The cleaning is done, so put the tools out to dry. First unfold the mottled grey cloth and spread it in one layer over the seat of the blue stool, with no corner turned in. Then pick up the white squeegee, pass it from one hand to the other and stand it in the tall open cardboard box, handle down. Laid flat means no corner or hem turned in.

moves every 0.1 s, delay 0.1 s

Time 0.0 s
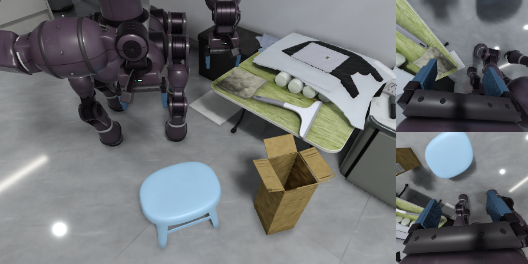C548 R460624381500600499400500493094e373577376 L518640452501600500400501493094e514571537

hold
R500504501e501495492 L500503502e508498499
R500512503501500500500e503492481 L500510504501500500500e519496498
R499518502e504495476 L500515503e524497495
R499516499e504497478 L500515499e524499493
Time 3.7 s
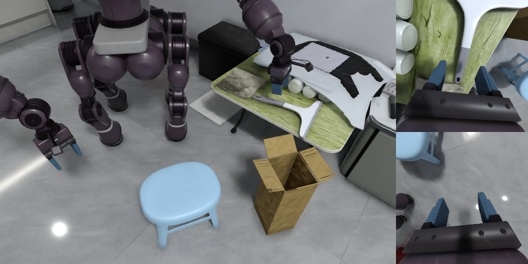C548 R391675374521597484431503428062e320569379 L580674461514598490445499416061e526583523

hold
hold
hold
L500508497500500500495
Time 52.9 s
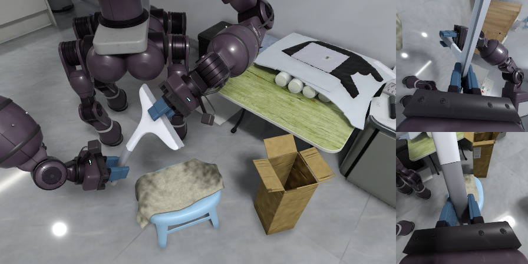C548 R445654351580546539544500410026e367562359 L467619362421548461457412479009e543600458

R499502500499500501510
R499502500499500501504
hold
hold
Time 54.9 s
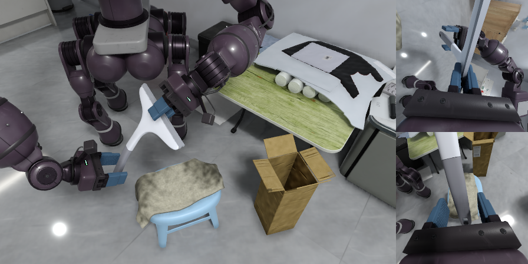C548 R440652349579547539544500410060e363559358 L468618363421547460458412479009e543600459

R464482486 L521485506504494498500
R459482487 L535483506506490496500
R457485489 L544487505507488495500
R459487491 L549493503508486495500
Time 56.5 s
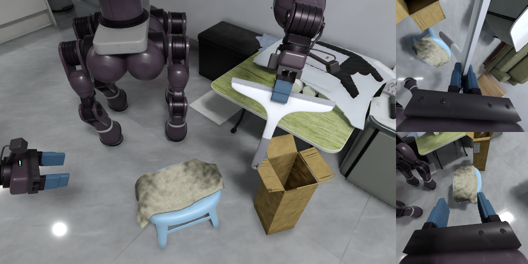C548 R412642342579547539544500410060e344547357 L547611368480585452480449417009e565574477

L550503503508485494500
L548505503508486494500
L537509502507490495500
L521513501504494497500
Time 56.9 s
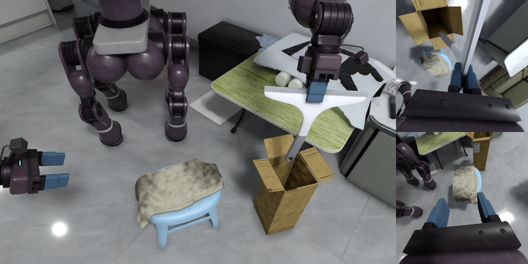C548 R412642342579547539544500410060e344547357 L568612369496592461495460408009e569569475

L508512501
L502506501
L500501500
hold
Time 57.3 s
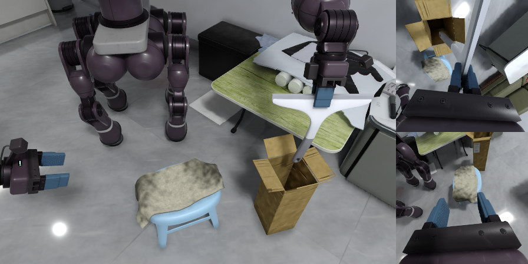C548 R412642342579547539544500410060e344547357 L572616369499593462497462407009e569569474

hold
hold
hold
hold
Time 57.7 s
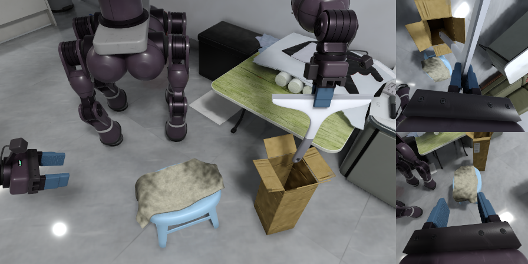C548 R412642342579547539544500410060e344547357 L572616369499593463497462407009e569569474

L499500500
hold
L500500500
hold
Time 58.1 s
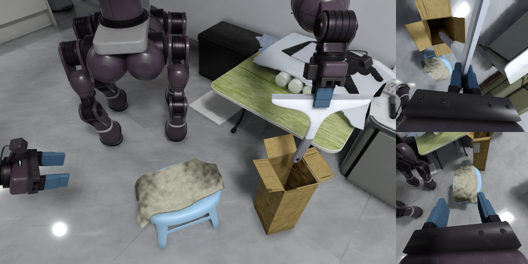C548 R412642342579547539544500410060e344547357 L572616369499593463497462407009e569569474

L500502500
L500510500
L500521499
L500535499
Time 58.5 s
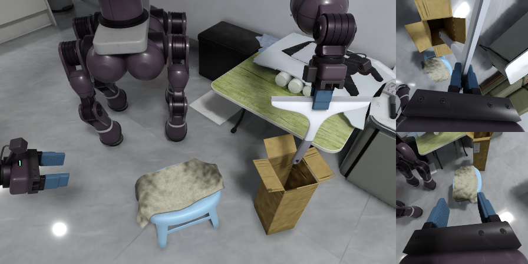C548 R412642342579547539544500410060e344547357 L572619369499593463497463407009e568570473

L501545499
L501552499
L500553500
L500554500
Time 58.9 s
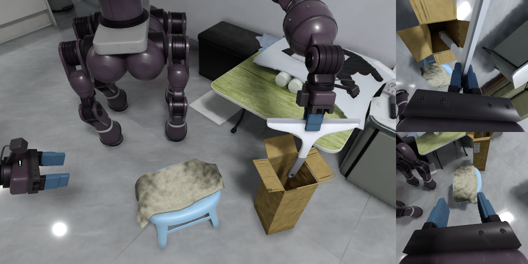C548 R412642342579547539544500410060e344547357 L572643368499593463497463407009e561581470

L500554500
L500553501
L500550501
L500541500
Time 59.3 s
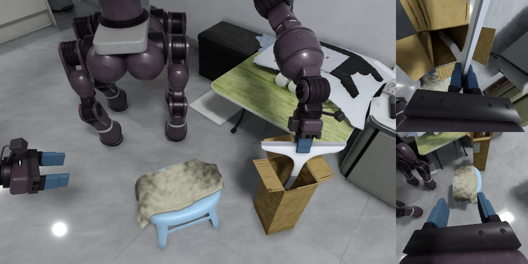C548 R412642342579547539544500410060e344547357 L572666368498593463497463407009e554591464

L500531500
L500522501
L500517501
L500510501
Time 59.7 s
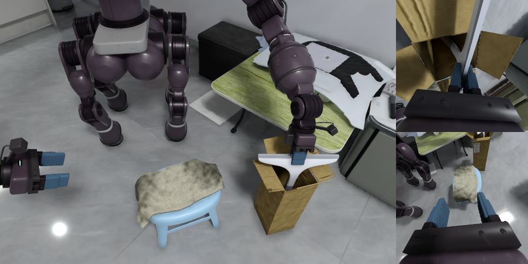C548 R412642342579547539544500410060e344547357 L572677368499593463497463407009e549595460

hold
hold
hold
hold
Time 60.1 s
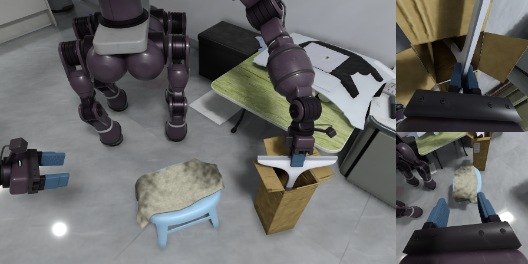C548 R412642342579547539544500410060e344547357 L572678368499593463498463407009e549595460

L500502499
L499505499
L498506500
L499506501
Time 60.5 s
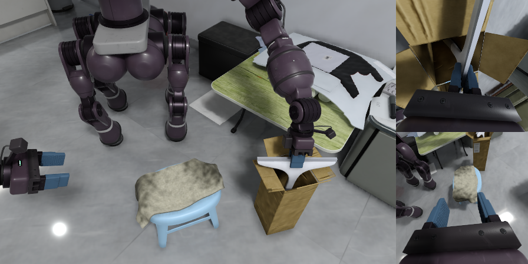C548 R412642342579547539544500410060e344547357 L572679368499593463498463407009e548596459

L499506500
L498506499500499500517
L499504500
hold
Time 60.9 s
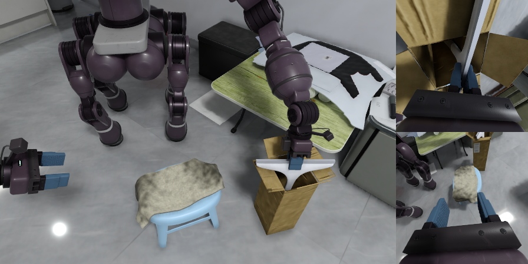C548 R412642342579547539544500410060e344547357 L571682368499593463498463407009e547597458

L500500500
L500498500500501499505
L500492501
L500484503500500500506
